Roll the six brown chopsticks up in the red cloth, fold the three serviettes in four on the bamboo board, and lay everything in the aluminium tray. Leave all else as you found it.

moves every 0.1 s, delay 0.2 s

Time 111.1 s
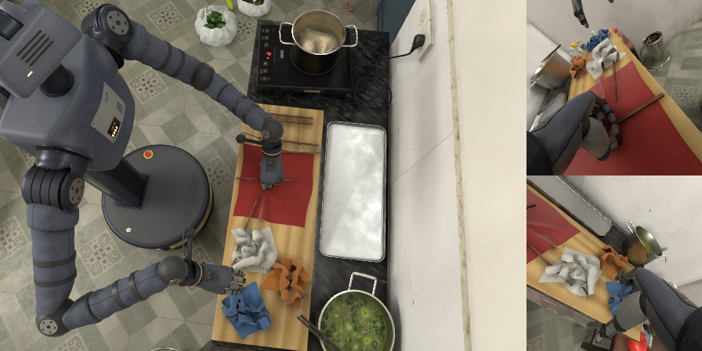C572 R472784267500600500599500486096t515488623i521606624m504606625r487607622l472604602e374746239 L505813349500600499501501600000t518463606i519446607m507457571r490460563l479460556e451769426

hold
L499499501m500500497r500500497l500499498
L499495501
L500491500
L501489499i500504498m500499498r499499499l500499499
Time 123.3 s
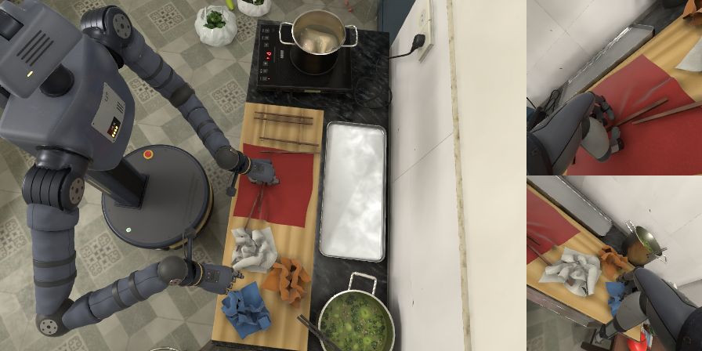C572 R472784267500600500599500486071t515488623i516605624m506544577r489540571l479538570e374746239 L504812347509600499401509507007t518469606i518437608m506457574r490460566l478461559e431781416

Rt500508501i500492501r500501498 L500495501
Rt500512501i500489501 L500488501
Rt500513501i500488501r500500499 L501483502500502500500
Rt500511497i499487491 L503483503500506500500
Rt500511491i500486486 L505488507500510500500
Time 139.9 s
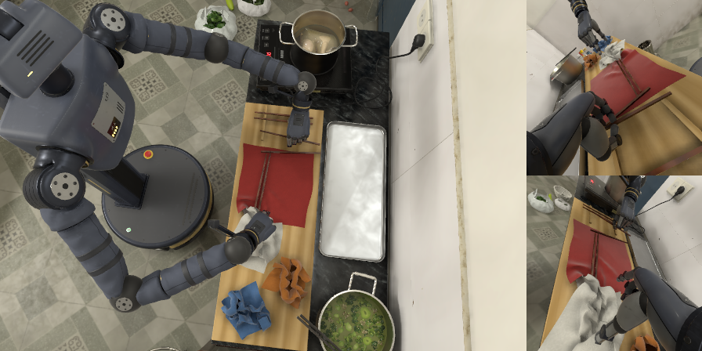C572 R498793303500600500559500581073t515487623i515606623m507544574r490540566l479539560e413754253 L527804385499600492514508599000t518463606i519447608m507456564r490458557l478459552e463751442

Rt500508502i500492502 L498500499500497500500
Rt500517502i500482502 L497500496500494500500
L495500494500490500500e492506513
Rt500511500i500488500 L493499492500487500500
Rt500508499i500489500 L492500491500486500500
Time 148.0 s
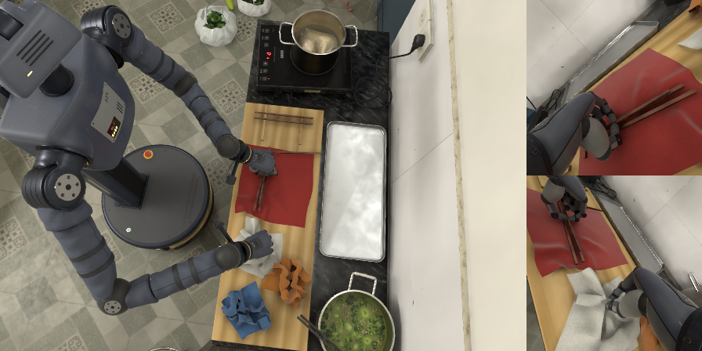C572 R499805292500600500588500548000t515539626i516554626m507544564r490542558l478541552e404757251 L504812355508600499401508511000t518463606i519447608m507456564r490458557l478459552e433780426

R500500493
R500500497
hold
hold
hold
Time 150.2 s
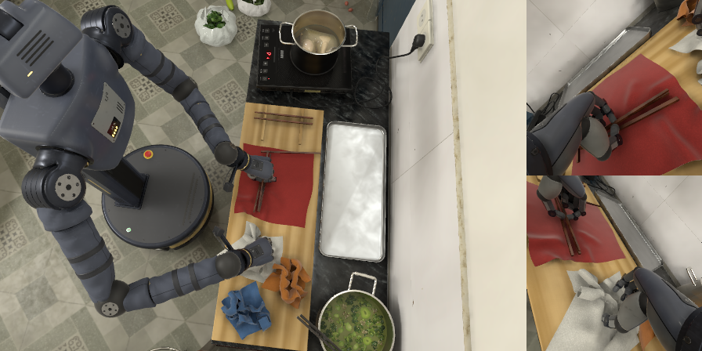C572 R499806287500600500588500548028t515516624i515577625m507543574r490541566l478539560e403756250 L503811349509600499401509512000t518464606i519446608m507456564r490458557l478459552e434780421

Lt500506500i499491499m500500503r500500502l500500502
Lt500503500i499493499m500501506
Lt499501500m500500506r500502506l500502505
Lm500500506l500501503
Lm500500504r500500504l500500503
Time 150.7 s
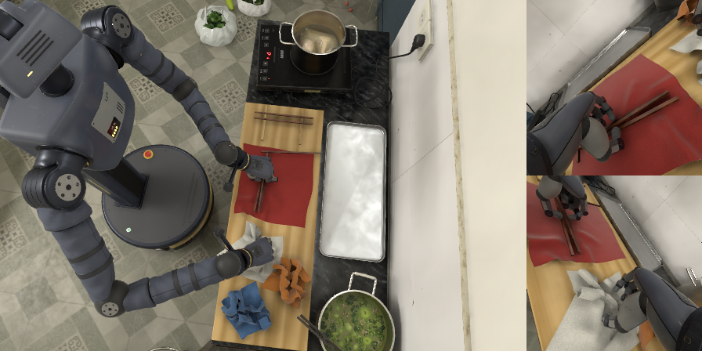C572 R499806287500600500588500548028t515516624i515577625m507543574r490541566l478539560e403756250 L503811349509600499401509512008t518470606i518438608m507456567r490458559l478459553e434780421

Lm500500503r500500502l501500502
Lr500500502
hold
Lr500500502l500500501
Ll500500501
R500497500 L500496500
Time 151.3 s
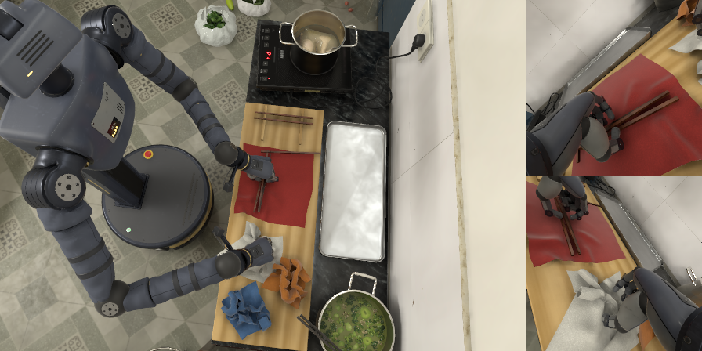C572 R499806287500600500588500548028t515516624i515577625m507543574r490541566l478539560e403756250 L503811349509600499401509512008t517469606i518437608m507456574r490459565l479461558e434780421

R500491500 L500488500
R500484500 L501483502500503500500
R499478501 L503484504500506500500e510495510
R496476502500502500500 L506490507500510500500
R493479504500505500500 L508496509500513500500
R488484506500507500500 L508499509500514501500
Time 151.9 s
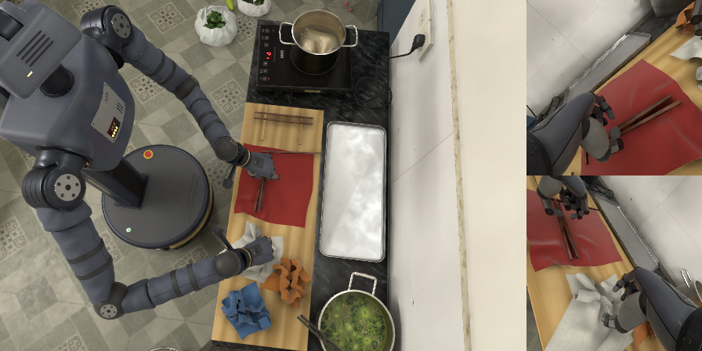C572 R499801287500600500588500548028t515516624i515577625m507543574r490541566l478539560e403754248 L503806349509600499402509515008t517469606i518437608m507456574r490459566l478461559e436779423

R485488507500509500500 L508500509500515500500
R483491508500510500500 L509500509500515500500
R482492509500511500500 L509501510499515500500
R484493508500510500500 L509501510499515500500
R488494506500507500500 L508501510500515500500
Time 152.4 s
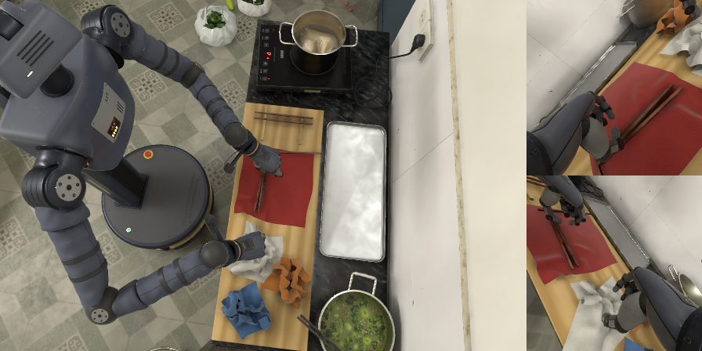C572 R493792290500600500593500537028t515516624i515577625m507543574r490541566l478539560e399753245 L507805354508600497408509539008t517469606i518437608m507456574r490459566l478461559e441776433

R492497503500504501500 L508501509500515500500
R497499501500502501500 L508501509500515500500
L509501510500515500500
R500500501500500500500 L509501510500515501500
L509501509500514501500
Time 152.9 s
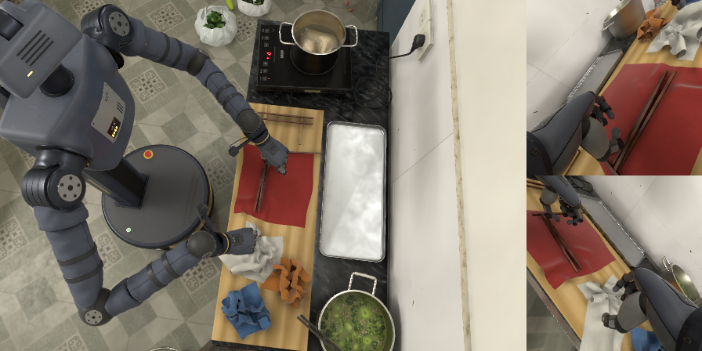C572 R486789293500600500597500524028t515516624i515577625m507543574r490541566l478539560e395753245 L512805359507600495425509565008t517469606i518437608m507456574r490459566l478461559e445770443

L509500509499514500500
L508500510499515500500
L508500510500515500500
L509501509500515500500
L509501509500515500500
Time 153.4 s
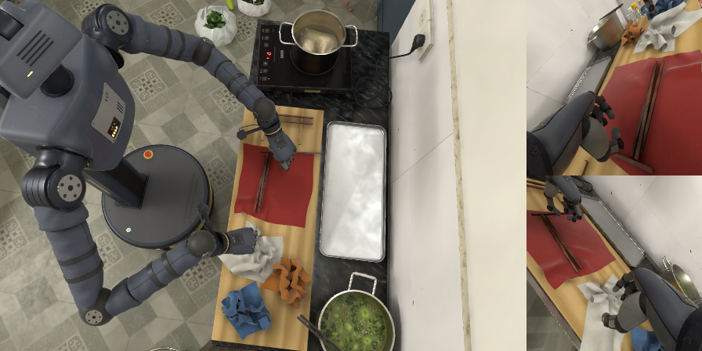C572 R486789293500600500597500524028t515516624i515577625m507543574r490541566l478539560e396753245 L517806364505600493446508584008t517469606i518437608m507456574r490459566l478461559e451763448

L509501509500515500500
L508501509500515500500
L508500509500515500500
L509500509500515500500
L509501509500515500500
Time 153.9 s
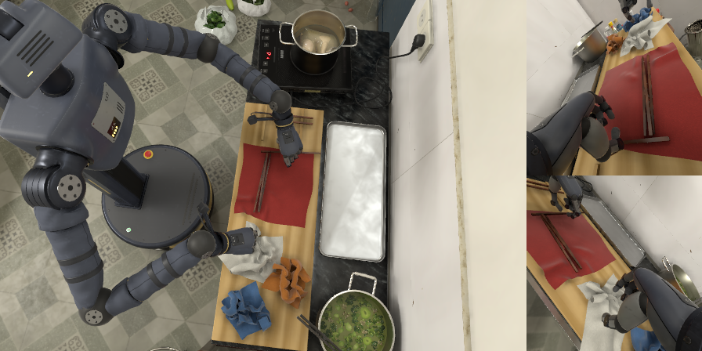C572 R487789293500600500597500524028t515516624i515577625m507543574r490541566l478539560e396753245 L521806369503600492468508595008t517469606i518437608m507456574r490459566l478461559e456759447

L509501509500515500500
L507500508500513500500
L505500506500510500500
L503500504500506500500
L501500502
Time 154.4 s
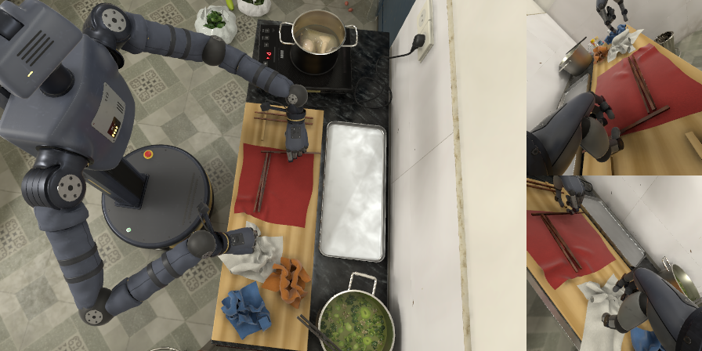C572 R487789293500600500597500524028t515516624i515577625m507543574r490541566l478539560e396753245 L526806374500600491498509600008t517469606i518437608m507456574r490459566l478461559e461754441

hold
hold
hold
L500502500
L500504500
L500507500
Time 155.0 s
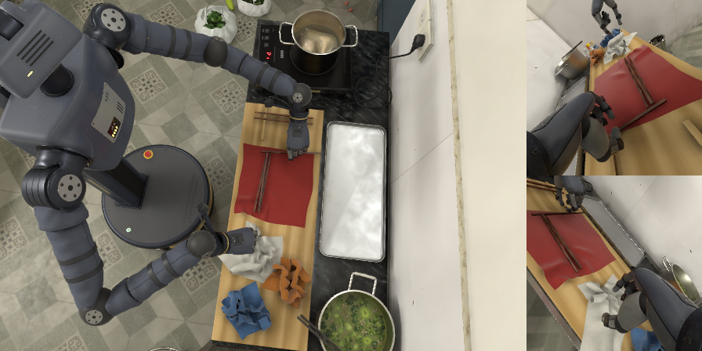C572 R487789293500600500597500524028t515516624i515577625m507543574r490541566l478539560e396753245 L527807375500600491503509600008t517469606i518437608m507456574r490459566l478461559e463753440

L500509501
L500509501
L500509500
L500507500
L500505500
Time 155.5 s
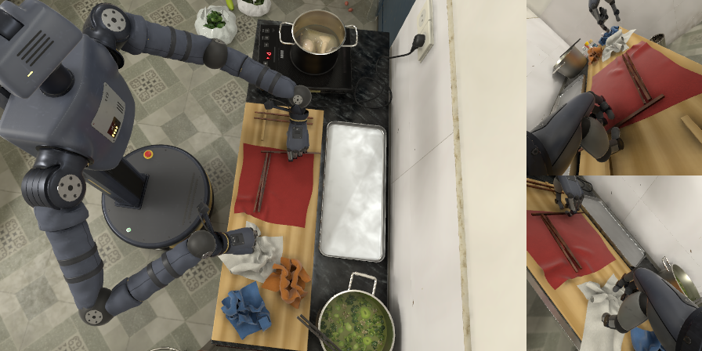C572 R487789293500600500597500524028t515516624i515577625m507543574r490541566l478539560e396753245 L527811375499600491503509600008t517469606i518437608m507456574r490459566l478461559e462754438

hold
L500501500
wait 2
Lt500496500i500504500
Lt500495500i500505500
hold
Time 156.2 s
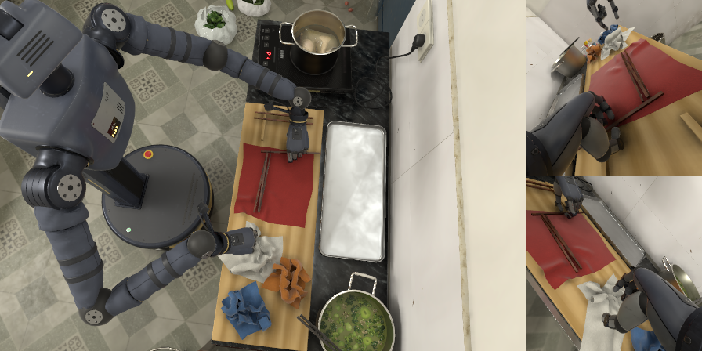C572 R487789293500600500597500524028t515516624i515577625m507543574r490541566l478539560e396753245 L527813375500600491503509600008t517469606i518437608m507456574r490459566l478461559e462754437

Li500505500
Li501505500
Lt500499500i501505500
Lt500498500i501505500
Lt500497500i500504500
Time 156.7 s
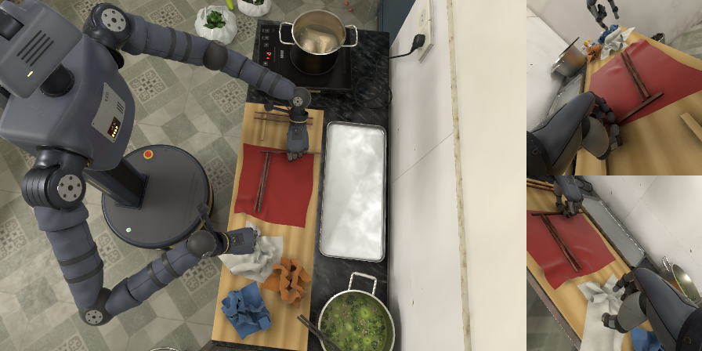C572 R487789293500600500597500524028t515516624i515577625m507543574r490541566l478539560e396753245 L527813375500600491503509600000t517464606i519444608m507456574r490459566l478461559e462754437

Lt500500499i500501499
Lt501498497i501503497m500500498r500500497l501500498
Li501503497m500500497
Lt501496498i501504498m500500497r500500497l501500497
Lt500496499m500500497r500500497
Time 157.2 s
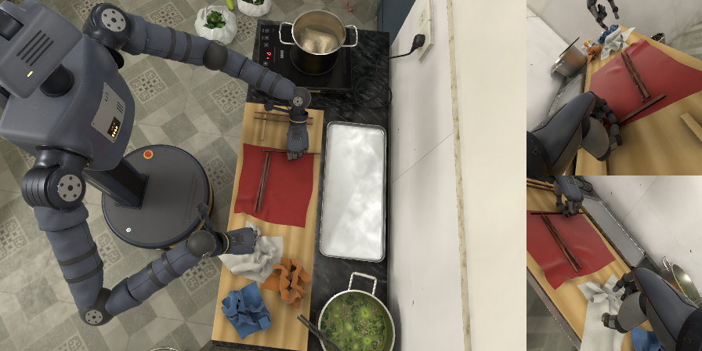C572 R486789293500600500597500524028t515516624i515577625m507543574r490541566l478539560e396753245 L527812375500600491503509600000t517464606i519447608m507456573r490459566l479461559e462754437

Lm500500497l500500498
Lm500500497r500500497l500500498
hold
L500497500i500504498m500500497r500499497l500499498
L500493500
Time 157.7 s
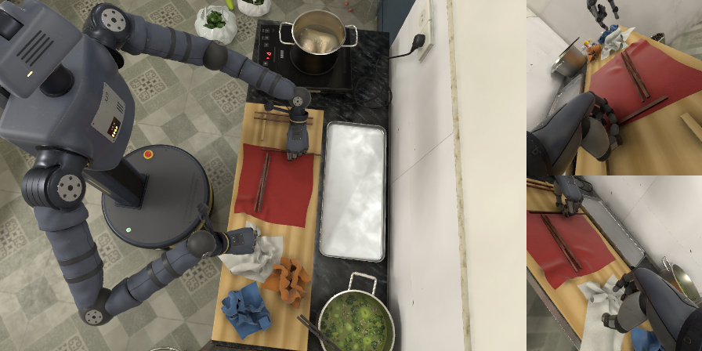C572 R486789293500600500597500524028t515516624i515577625m507543574r490541566l478539560e396753245 L527812375500600491503509600000t518463606i520447608m507456568r490460561l479461555e462754437

L500490500
L500490500m500499499r500499499l500499499
L500490500
L500490500
L500490500
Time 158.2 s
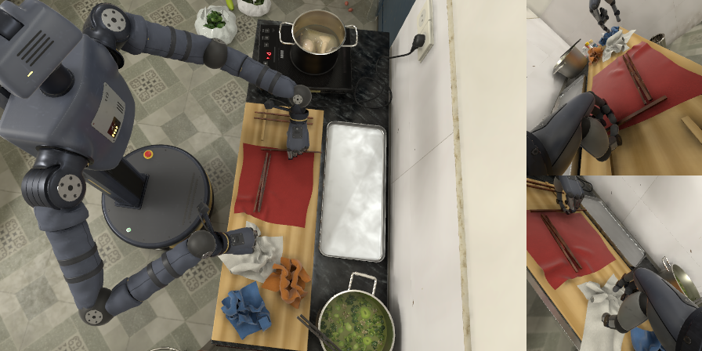C572 R487789293500600500597500524028t515516624i515577625m507543574r490541566l478539560e396753245 L527809375500600491503509600000t517464606i519447608m507456565r490458558l478459553e462754439

L500492500
L500495500
hold
hold
hold
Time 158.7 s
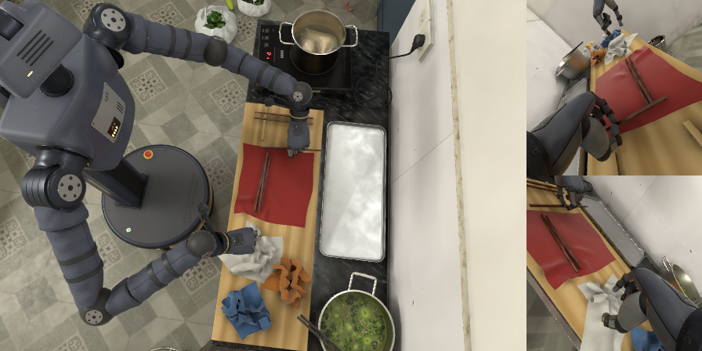C572 R487789293500600500597500524028t515516624i515577625m507543574r490541566l478539560e396753245 L527805375500600491503509600000t517464606i519447608m507455565r490458558l478459552e463753440

L498499498500496500500
L496499495500493500500e496502509
L494500493501490500500
L492501490500487500500
L491501489500485500500
L492500489500485500500
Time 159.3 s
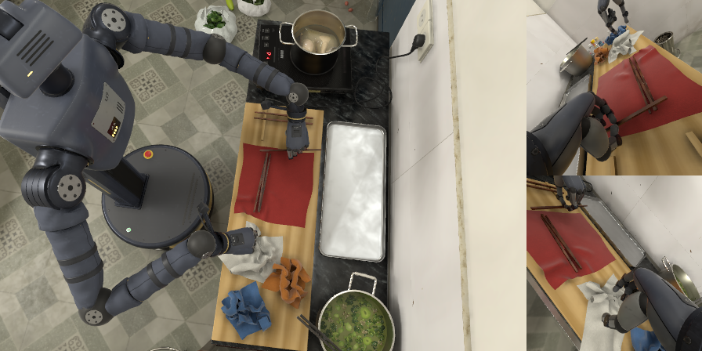C572 R487789293500600500597500524028t515516624i515577625m507543574r490541566l478539560e396753245 L526804373500600492494508599000t517464606i519447608m507455565r490458558l478459552e461754443

L492499489500485500500
L491500489499485500500
L491500489499485499500
L492500489500485500500
L492499488500485500500
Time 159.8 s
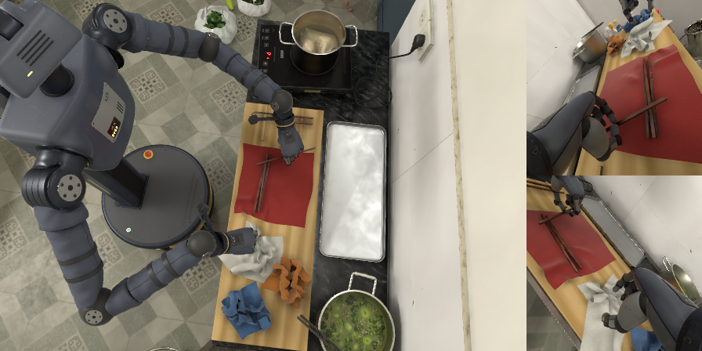C572 R487789293500600500597500524028t515516624i515577625m507543574r490541566l478539560e396753245 L522805368502600492469508595000t517464606i519447608m507455565r490458558l478459552e456758448

L491500488500486500500
L491500489500486500500
L492500489500485500500
L492500489500485500500
L492500489500485500500
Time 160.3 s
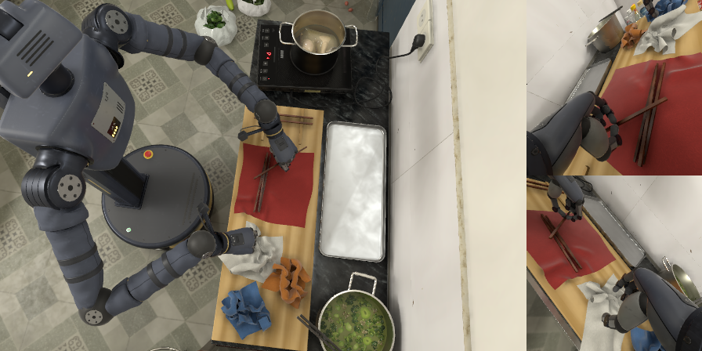C572 R487789293500600500597500524028t515516624i515577625m507543574r490541566l478539560e396753245 L517805361505600493442508581000t517464606i519447608m507455565r490458558l478459552e452763447

L492500488500485500500
L491500489500485500500
L492500489500485500500
L492500489500485500500
L492500489501486500500
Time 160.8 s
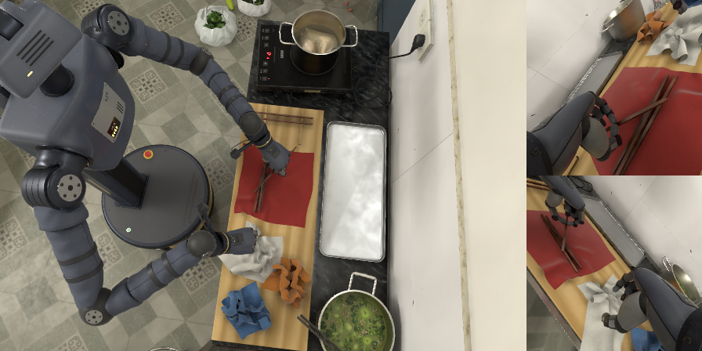C572 R487789293500600500597500524028t515516624i515577625m507543574r490541566l478539560e396753245 L513805355507600494422509561000t517464606i519447608m507455565r490458558l478459552e447769440

L492500489501486500500e495507481
L491499488500485500500e495507480
L491500489500485500500e493507479
L493505490500485500500e492507479
L495509493500486499500
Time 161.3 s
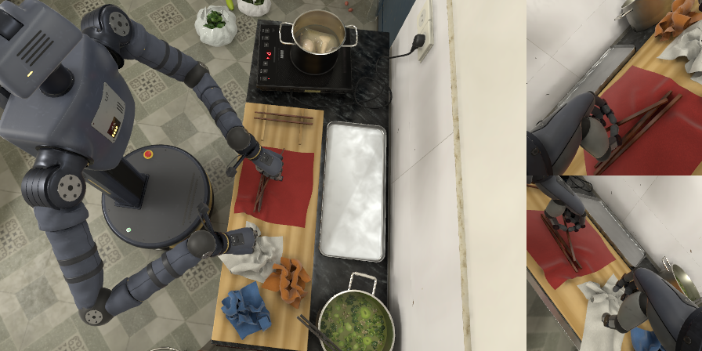C572 R487789293500600500597500524028t515516624i515577625m507543574r490541566l478539560e396753245 L508805349508600497408508537000t517464606i519447608m507455565r490458558l478459552e444774430

L497512496501489500500
L498513499501492500500
L499508500
L500503500500498500500
L500500500
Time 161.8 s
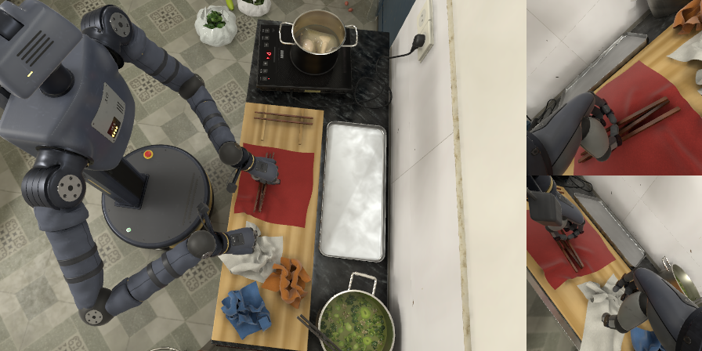C572 R487789293500600500597500524028t515516624i515577625m507543574r490541566l478539560e396753245 L506809346508600499402509515000t517464606i519447608m507455565r490458558l478459552e440777421

L500499500500500500500
hold
Lt501498499i501503498
Lt500499500i500501500
Lt500501500i500499500
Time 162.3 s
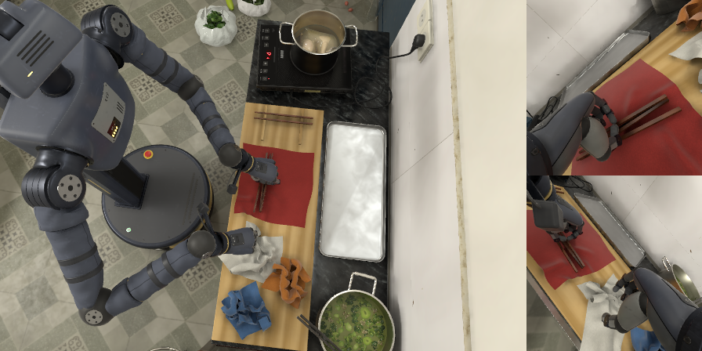C572 R487789293500600500597500524028t515516624i515577625m507543574r490541566l478539560e396753245 L506810346509600499401509514000t517464606i519447608m507455565r490458558l478459552e439777421

Lt500503500i500497500
Lt500504500i500496500
Lt500506501i499491500m500501504r500501503l500500502
Lt500503500m500501506r500503504
Li499495500m500501507r500503504l501502504
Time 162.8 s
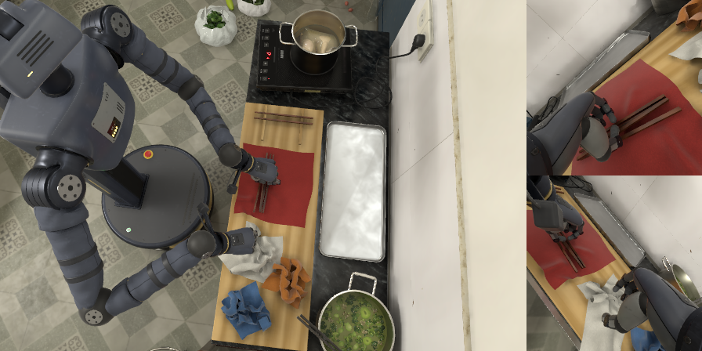C572 R487789293500600500597500524028t515516624i515577625m507543574r490541566l478539560e396753245 L506810346509600499401509514001t517466606i519444608m507455565r490458558l478459552e439777421

Lm499500505r500502503l500501503
Lm499500503r500500502l500500503
Lm500500502r500500502l500500502
hold
Lm500500501r500499502
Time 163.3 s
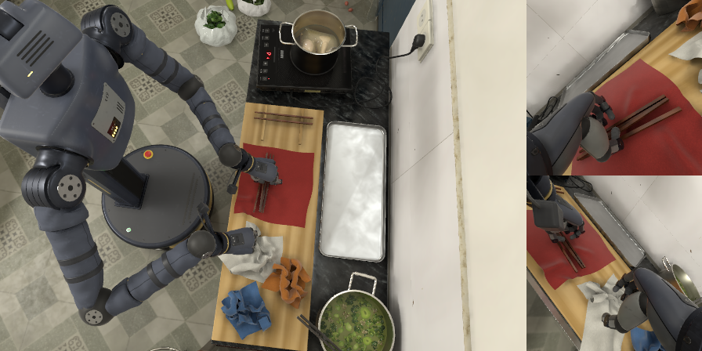C572 R487789293500600500597500524028t515516624i515577625m507543574r490541566l478539560e396753245 L506810346509600499401509514007t517469606i518437608m506456573r490461563l478460557e439777421

Ll500500501
hold
L500498500
L500491501l501501501
L501485503500502500500
L502485508500506500500
L504488514500510500500
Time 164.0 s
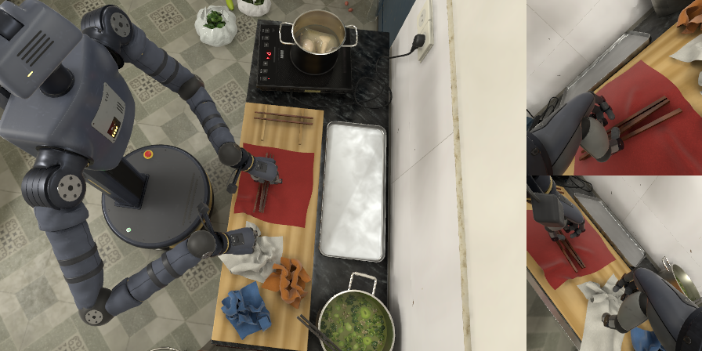C572 R487789293500600500597500524028t515516624i515577625m507543574r490541566l478539560e396753245 L506808346509600499401509514007t517469606i518437608m506456574r490460566l478460559e440777421

L506494519500513500500
L506498521500514501500
L506500522501515501500
L506500522500515500500
L506500522500515500500
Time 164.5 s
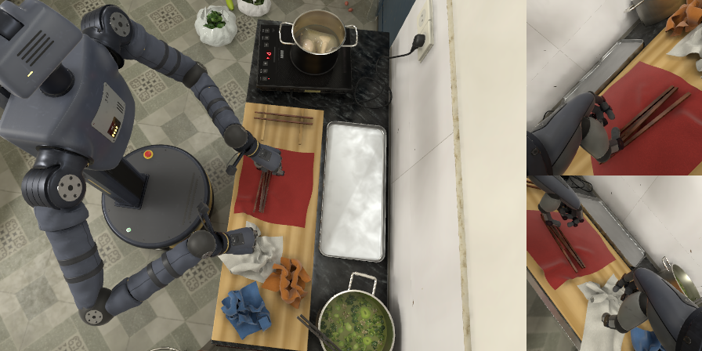C572 R487789293500600500597500524028t515516624i515577625m507543574r490541566l478539560e396753245 L508803355507600498407508535007t517469606i518437608m506456574r490460566l479461560e442775432

L506500522500515500500
L506499521500515501500
L506500521500515501500e507483528
L506500522500515500500e506482527
L506500522500515500500e504484524
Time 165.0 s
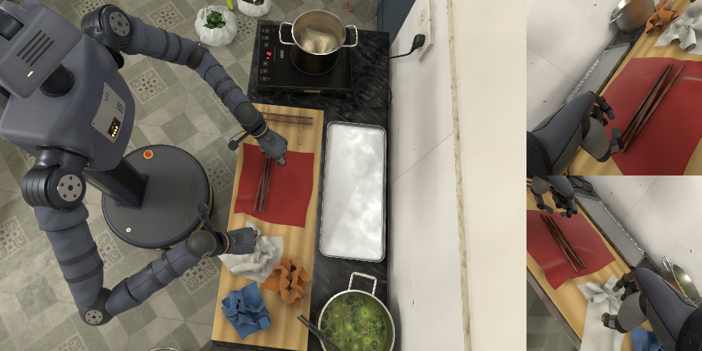C572 R487789293500600500597500524028t515516624i515577625m507543574r490541566l478539560e396753245 L511803365507600496419507558007t517469606i518437608m506456574r490460566l479461560e444769448

L506500522500516501500
L506500522500516501500
L506499521500515500500
L506499521500515500500
L506500522501515501500
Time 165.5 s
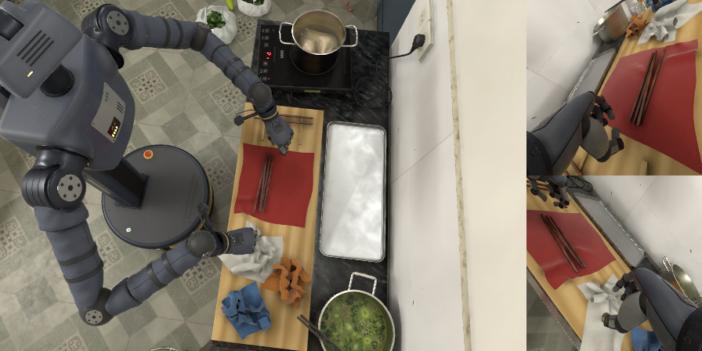C572 R486789293500600500597500524028t515516624i515577625m507543574r490541566l478539560e396753245 L514803377505600495439507579007t517469606i518437608m506456574r490460566l479461560e447760460

L506500522501515501500
L505500521500515500500
L506500521500515500500
L506500522500515501500
L506500521500515501500
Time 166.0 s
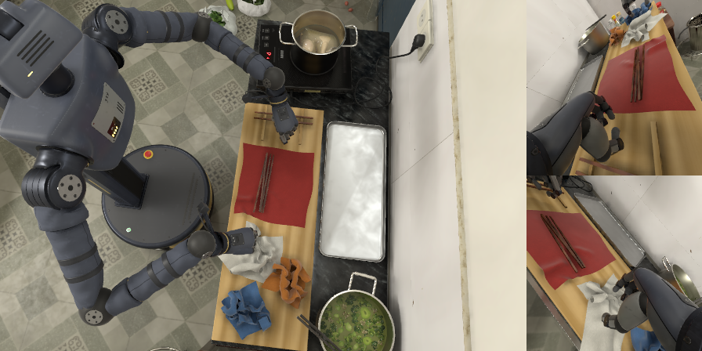C572 R487789293500600500597500524028t515516624i515577625m507543574r490541566l478539560e396753245 L518803390503600495466506594007t517469606i518437608m506456574r490460566l479461560e449754465

L506500521501516500500
L506500521501516500500
L506499521501515500500
L506500520500514500500
L505500516500511500500
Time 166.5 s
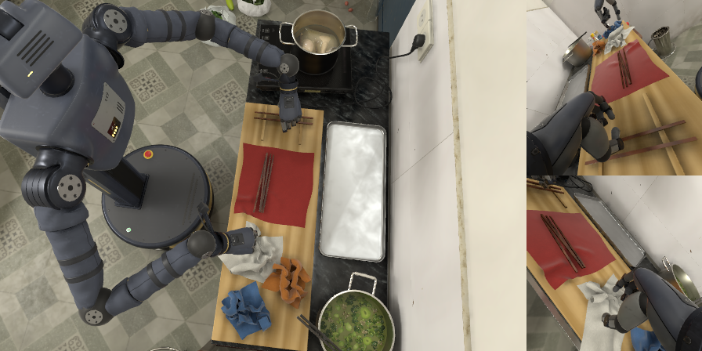C572 R487789293500600500597500524028t515516624i515577625m507543574r490541566l478539560e396753245 L521803402501600495494505600007t517469606i518437608m506456574r490460566l479461560e452751464

L503500511501508500500
hold
hold
hold
hold
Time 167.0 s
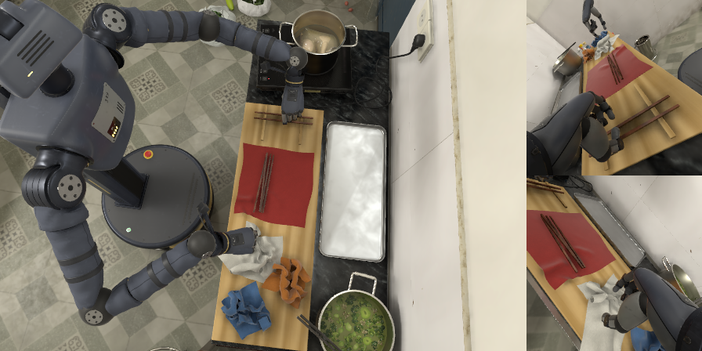C572 R487789293500600500597500524028t515516624i515577625m507543574r490541566l478539560e396753245 L523803408500600495509505599007t517469606i518437608m506456574r490460566l479461560e456749461

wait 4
Lt500501502i499498503m500500501
Lt501508510i499489512m499499513
Lt500523517i500474517m499488534
Lt498536515i504464512m498458547
Lt498533507i504471504m500445536
Lt498521500i503484499m501455516
Li504495499m502473502
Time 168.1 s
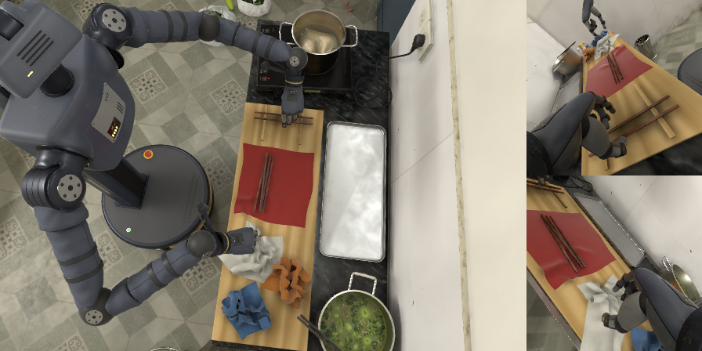C572 R487789293500600500597500524028t515516624i515577625m507543574r490541566l478539560e396753245 L523803408500600495509505600049t517491623i518410626m505444609r490460566l479461560e456749461

Lt499503499
hold
Lt500494501i500503501m500502500
Lt500485501i500511501m500512500
Lt500485501i500512501
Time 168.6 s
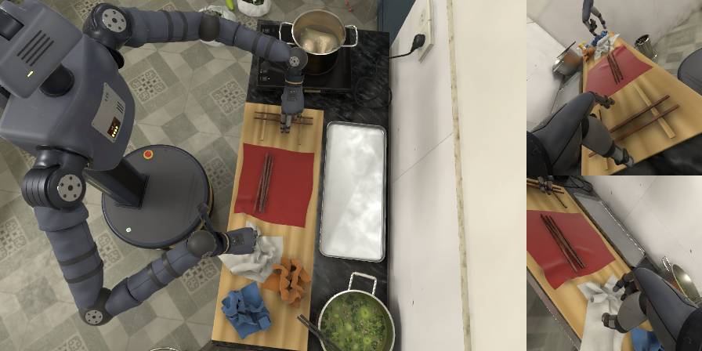C572 R487789293500600500597500524028t515516624i515577625m507543574r490541566l478539560e396753245 L523803408500600495509505600096t515512623i524395624m506395625r490460566l479461560e456749462

Lt500488500i500511500m500512500
Lt500488500i500510500m500512500
Lt500486500i500510500m500512500
Lt500493500i500510500m500512500
Lt500496500i500510500m500505500
